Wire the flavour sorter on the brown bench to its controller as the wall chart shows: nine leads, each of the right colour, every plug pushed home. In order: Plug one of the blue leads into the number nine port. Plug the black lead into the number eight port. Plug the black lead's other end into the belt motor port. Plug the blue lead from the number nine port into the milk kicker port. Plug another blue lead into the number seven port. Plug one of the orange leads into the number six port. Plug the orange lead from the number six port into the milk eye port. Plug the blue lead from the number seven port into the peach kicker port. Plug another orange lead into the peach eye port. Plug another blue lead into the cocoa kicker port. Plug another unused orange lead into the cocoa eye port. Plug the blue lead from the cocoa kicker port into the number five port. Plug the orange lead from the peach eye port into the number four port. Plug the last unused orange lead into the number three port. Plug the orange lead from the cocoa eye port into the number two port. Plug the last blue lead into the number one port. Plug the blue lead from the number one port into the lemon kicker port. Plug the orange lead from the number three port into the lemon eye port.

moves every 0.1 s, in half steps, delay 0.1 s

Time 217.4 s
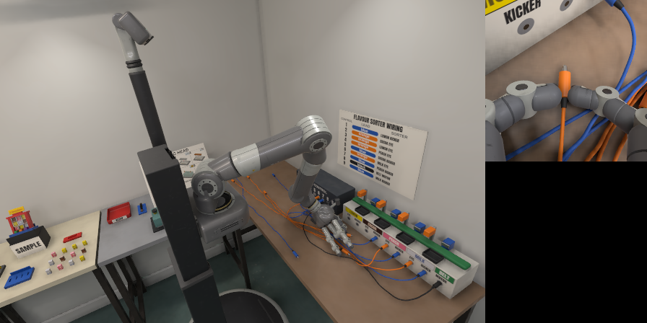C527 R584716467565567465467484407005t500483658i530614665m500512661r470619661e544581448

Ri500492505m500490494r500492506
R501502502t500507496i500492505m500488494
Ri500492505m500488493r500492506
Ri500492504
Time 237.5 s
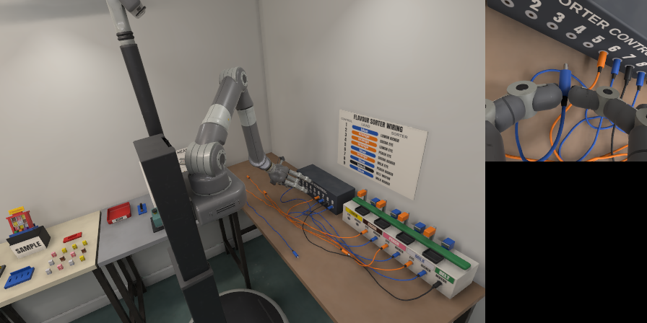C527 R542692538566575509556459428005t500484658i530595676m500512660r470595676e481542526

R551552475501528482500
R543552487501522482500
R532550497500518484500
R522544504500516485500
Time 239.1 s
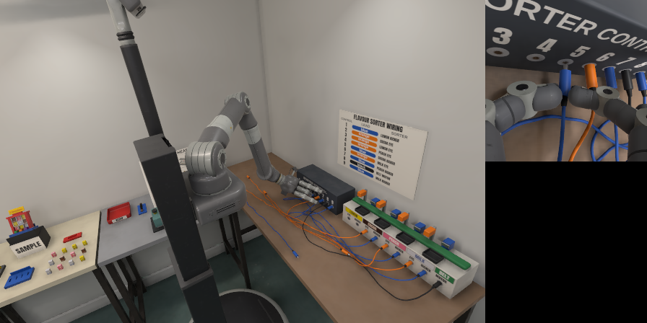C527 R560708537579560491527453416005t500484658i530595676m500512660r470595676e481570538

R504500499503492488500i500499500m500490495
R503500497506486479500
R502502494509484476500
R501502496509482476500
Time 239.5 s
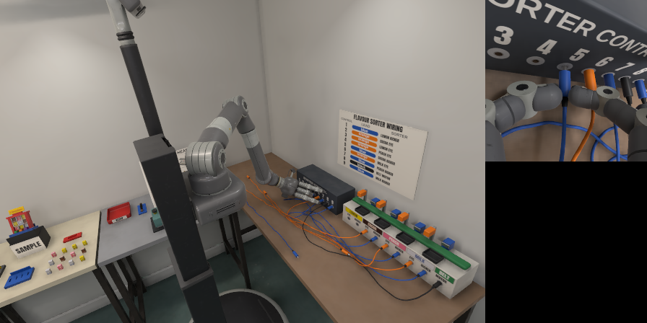C527 R561708537585552499528453416005t500484658i530594677m500512660r470595676e478575540

R501502496509482476500
R501502496509484476500
R502500499504490485500
R506500502
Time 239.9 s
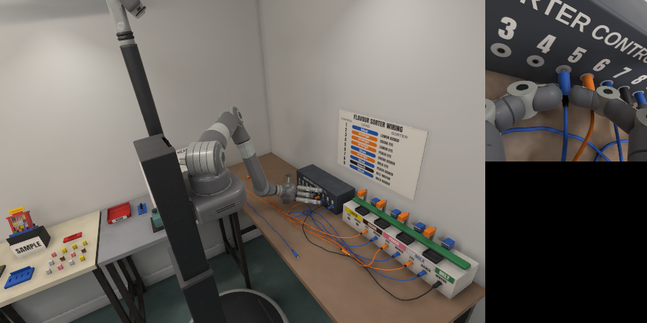C527 R561708537592536513530453417005t500484658i530594676m500512660r470595676e470588543

R508500502
R508500502
hold
hold
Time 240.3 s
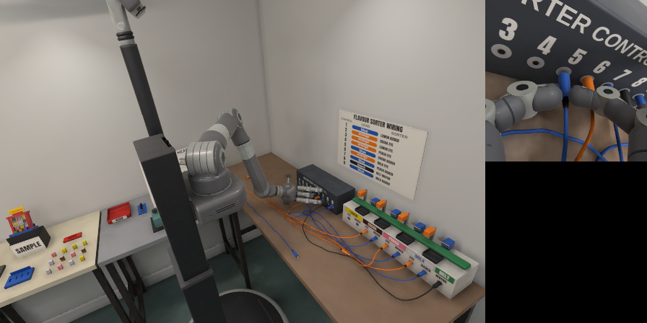C527 R561707537593535514530453417005t500484657i530594676m500513660r470595676e469590543

R504500501500500500500
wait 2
Rt500506497m500491495
R501500498t500502499m500496498
R499500498t500499500m500501500
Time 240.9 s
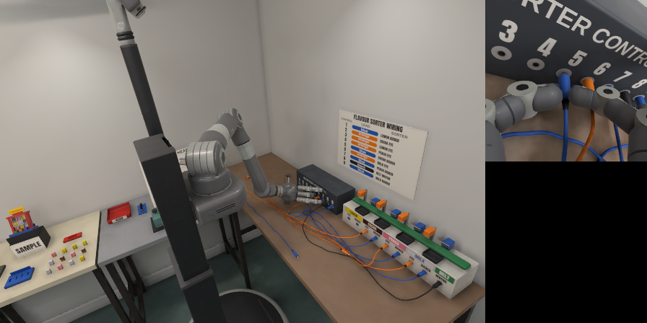C527 R562707537593535514530453417005t500484657i530594676m500513660r470595676e469590543

R497502497t500498500m500502500
R491504493498502508500t500496500m500504500
R489506489494506513500t500498500
R489506487494506515500i500507497m500503500r500507497
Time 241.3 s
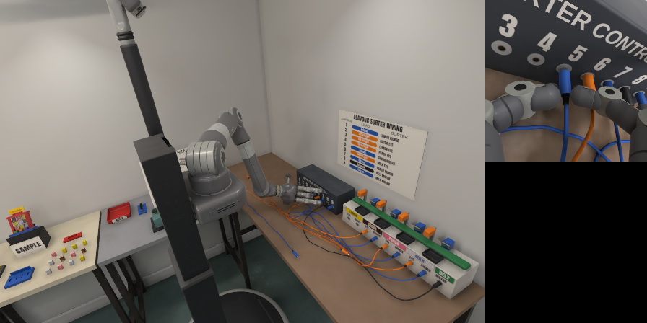C527 R561708536591539512531453417010t500482658i530594676m500515660r470595676e470588543

R489508489496506515500i500517491r500518490
R491504493497504510500i500520488r500520489
Ri500519487r500519488
R500500500i500514489r500513490
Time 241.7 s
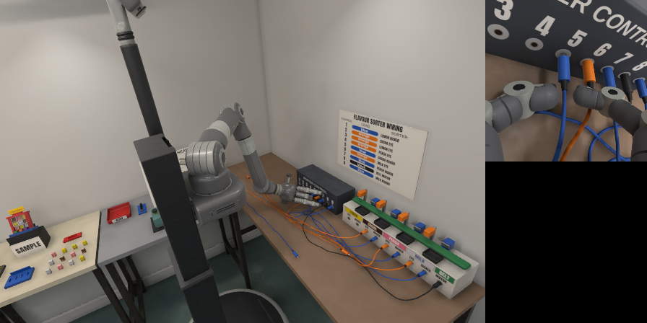C527 R558709534588546508532453418012t500481657i530611667m500517660r470614666e472583542

Rt500504501i500511492m500495500r500509493
Rt500505501
Rt500505500m500494499
Rt500504500m500494500
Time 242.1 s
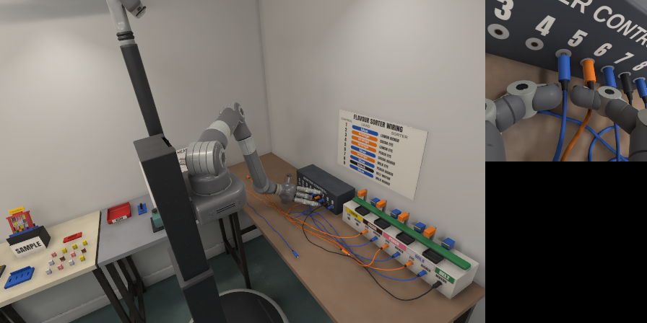C527 R559709534588546508532453418005t500484658i530625657m500513661r470624657e472583542

Rt500504500m500495500
Rt500504500m500495500
Rt500500499m500494499
Rt500502498m500496498
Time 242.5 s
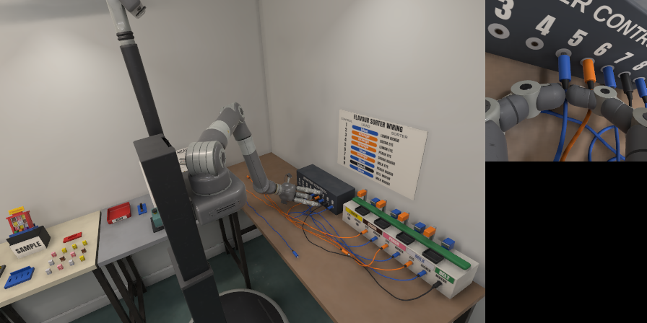C527 R558709534588546508532453418000t500487659i530625657m500510661r470624658e472583542

R502500501t500504497i500495504m500493496r500498501
Ri500493506r500496503
Ri500493506r500495504
R502500501t500506497i500492506m500493496r500497502
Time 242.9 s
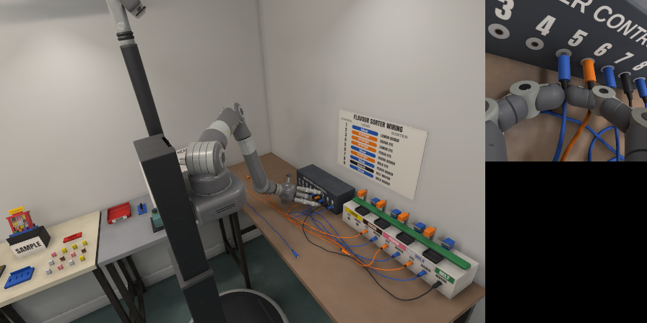C527 R558709534588546508532453418000t500486659i530620661m500509661r470617664e472583542

Ri500492506m500492495r500498501
R504498501i500492506m500491495r500499501
R506496502t500507496i500492505r500500499
R512494503i500492505m500490494r500500499
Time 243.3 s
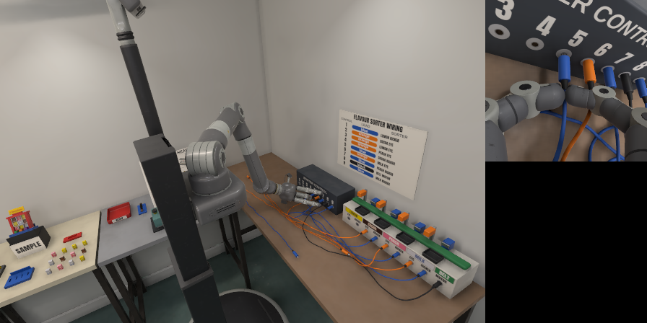C527 R558709534588546508532453418000t500486659i530611668m500509661r470610669e472583542

R517496507i500493504r500498501
R523498508i500493504r500492505
R524498509500500500500
Ri500495502r500493504
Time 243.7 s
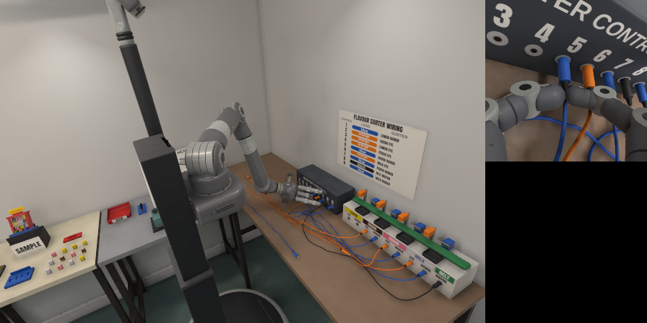C527 R560709535588547508532453418000t500486658i530602673m500510660r470606671e473582542

Ri500496502r500495502
hold
Ri500496501r500496502
Ri500497501r500496502
R508498502t500504498i500506497m500494497r500504498
R500500500t500499499i500520489m500501499r500517490
R496498499t500495500i500522486m500507500
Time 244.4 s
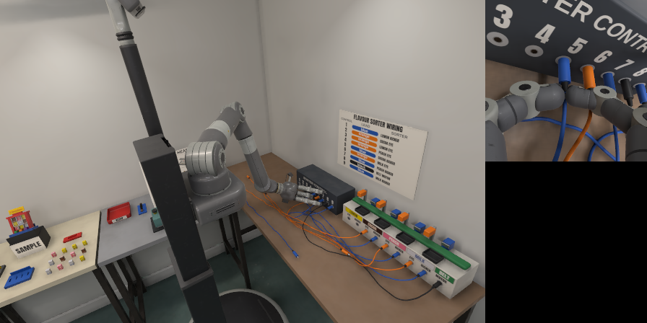C527 R560709535588547508532453418000t500486658i530596676m500509660r470598675e474582542

R490494497t500495500i500522484m500508500r500516489
R484482500499500504500t500495501i500513490m500507501r500514489
R481470503498498508500t500498500m500503500
R478462506495494517500
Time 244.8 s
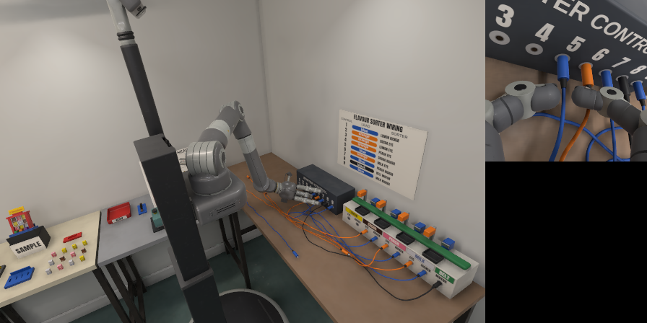C527 R558707535588547508533453418011t500482658i530622659m500517660r470618662e472579542

R475460508491490526500i500501499
R473458509488488530500
R468460510488486530500
R461462512488482528500
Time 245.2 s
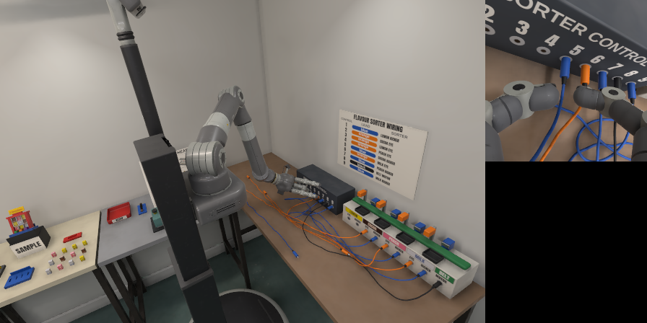C527 R552699537578562510546454424013t500481658i530625657m500517660r470624657e475560536

R457466513486480527500
R454470514487478525500
R449474519489474524500
R445482520492472521500
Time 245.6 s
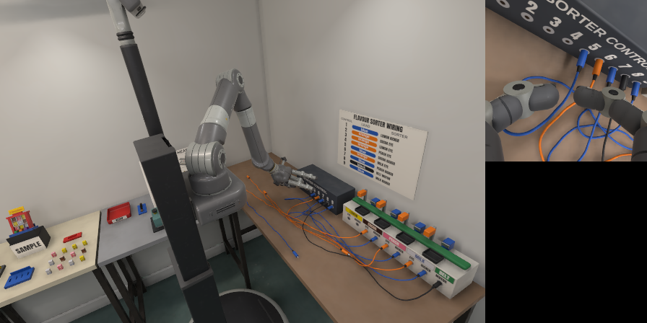C527 R543691540563576514565458436013t500481658i530625657m500517660r470624657e477542528

R445488520493470517500
R444496522496468513500
R442502521501466513500
R446508522504466509500
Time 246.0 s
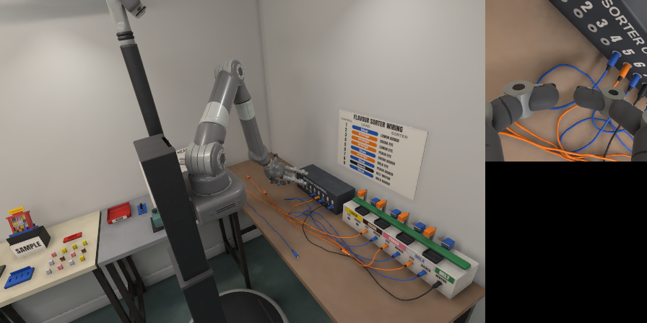C527 R530689544549584522582464455013t500481658i530625657m500517660r470624657e479533521

R449514519508466508500
R453518520510468509500
R457520519512468508500
R460524518517468507500
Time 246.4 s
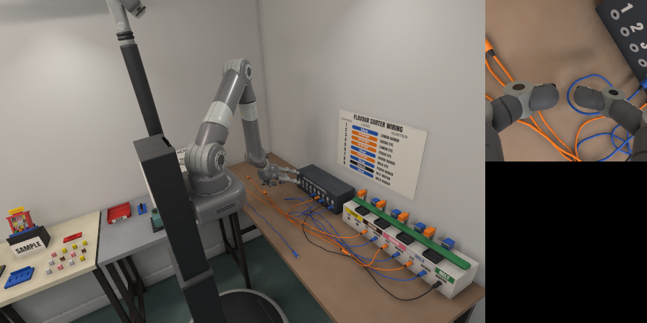C527 R519691549537586536592471476013t500481658i530625657m500517660r470624657e488533517

R464526517519470507500
R467526516521470508500
R470526517523470508500
R473528515524472511500
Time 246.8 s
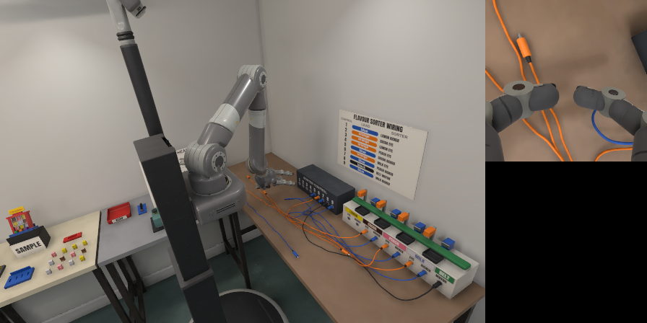C527 R510696554523581553597476495013t500481658i530625657m500517660r470624657e502542514

R477530516524474511500
R484532518526476509500
R489530516524478509500
R493518509515486506500
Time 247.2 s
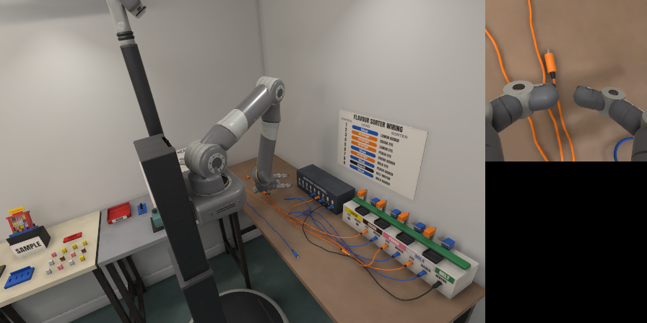C527 R505702558506572570598482511013t500481658i530625657m500517660r470624657e518556509

R498506501507494504500
hold
hold
R498514516490494499500
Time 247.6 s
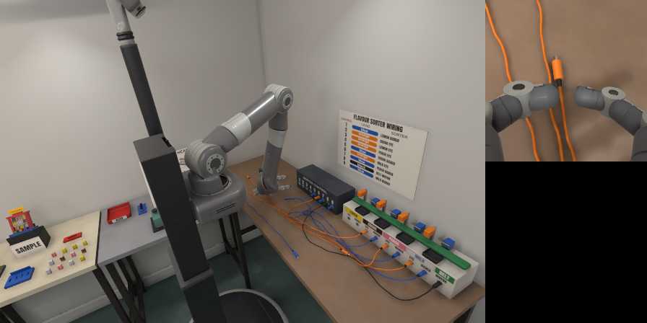C527 R504705559499567575597484516013t500481658i530625657m500517660r470624657e524562506

R495528532480490498500
R493532540478488498500
R492530535478488496500
R496526522483494495500e458498538
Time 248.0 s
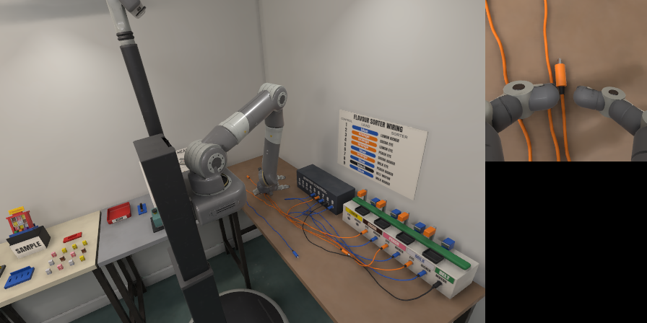C527 R503710565495574567596486524013t500481658i530625657m500517660r470624657e518560512

R497522512488498497500t500502500m500498500e472504527
R497514503t500502499i500499501m500497499r500499501e486506515
R502506501498502499500t500502500i500500501m500498500r500501500
R510502501500510500500t500502499i500499501m500497499r500499501
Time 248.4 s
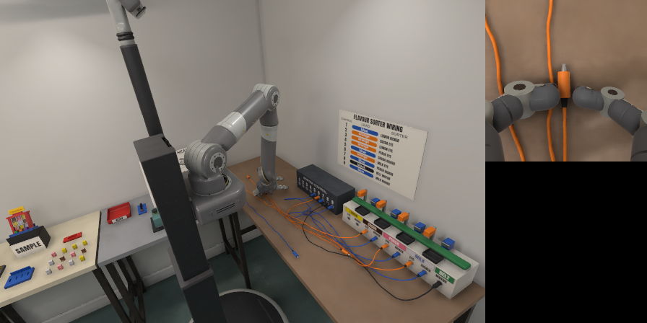C527 R502715568494580560595486528011t500482658i530625657m500516660r470624657e512561518

R518500503502518501500t500499501i500499500m500501501r500500499
R522500504502522501500t500501499i500499501m500497499r500499501
R524500503502522499500t500500501i500504496m500501501r500504497
R522500504504522499500i500505496
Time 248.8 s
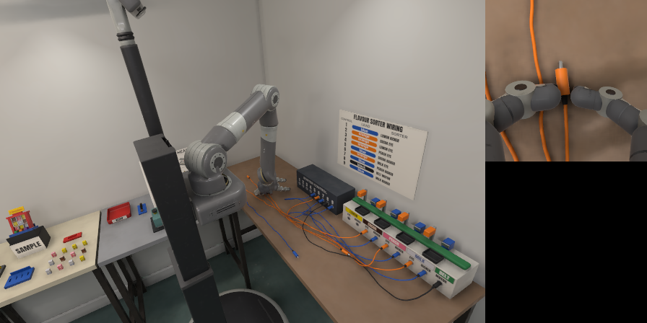C527 R505715568501580560598486517009t500483658i530621661m500515659r470621660e512562518

R522500504506522500500m500501501r500502498
R522500502508522500500i500502498r500501499
R522500502511520499500r500501499
R512504501518510497500
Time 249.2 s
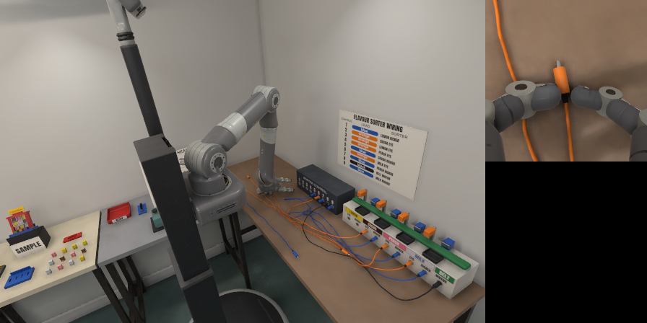C527 R511715569511577563599486500009t500483658i530625657m500515660r470623659e512564518

R504506499524502494500e535550485
R501504496518498497500
R501502498509498498500
hold
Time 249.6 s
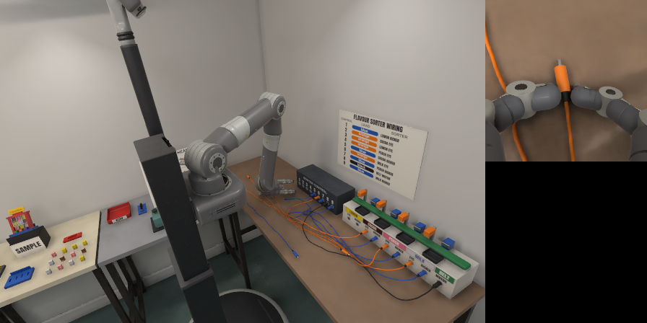C527 R513716569515568572599484494009t500483658i530625657m500515660r470623659e518571516

hold
hold
Rt500505500m500495500
hold
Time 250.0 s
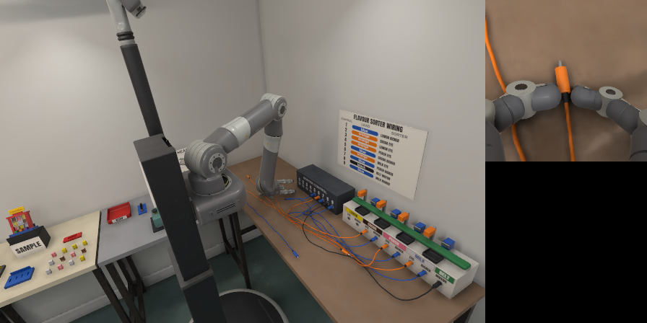C527 R512716569515567573599484494009t500483658i530625657m500515660r470623659e518572515

Rt500505500m500495500
Rt500501498i500499501m500497498
Rt500503497i500495504m500493496r500499501
Rt500506495i500493506m500489493r500495504
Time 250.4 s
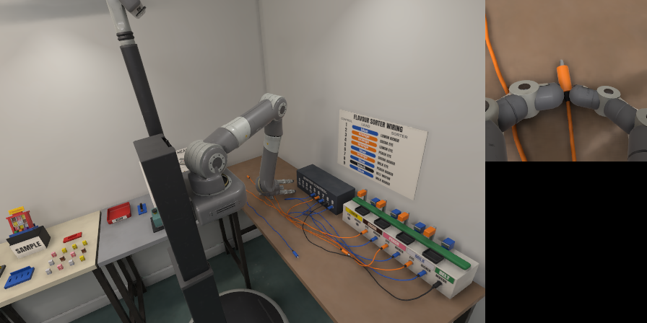C527 R512716569515567573599484494005t500485659i530625657m500513662r470623659e518572515

Ri500493506m500489493r500491507
Rt500507496i500492506m500488493r500492507
Ri500492506r500492506
Ri500492506r500492506
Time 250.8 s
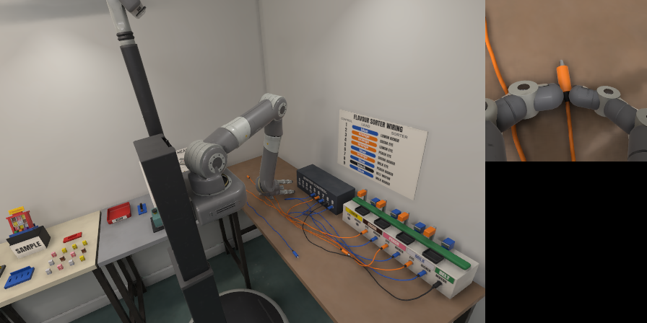C527 R512716569515567573599484494005t500485658i530617664m500513661r470617664e518572515

Ri500492505
R498502499499500502500i500492505
Ri500493504
Ri500493504r500495503
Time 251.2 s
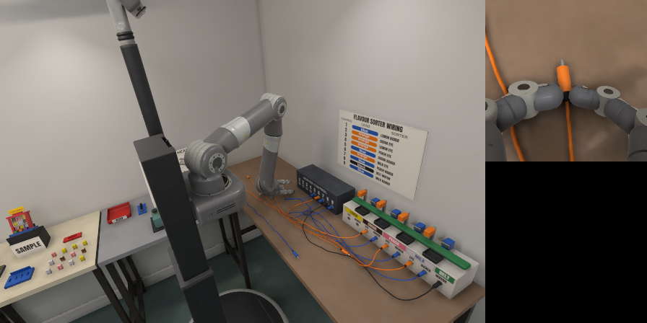C527 R513716569516567572598483494005t500485658i530606671m500513661r470613667e518572516

Rt500504498i500498501m500494497r500499501
R498500501t500500499i500503498m500499500r500501500
R496498501t500498500i500505497m500502500
Rt500497500m500503500
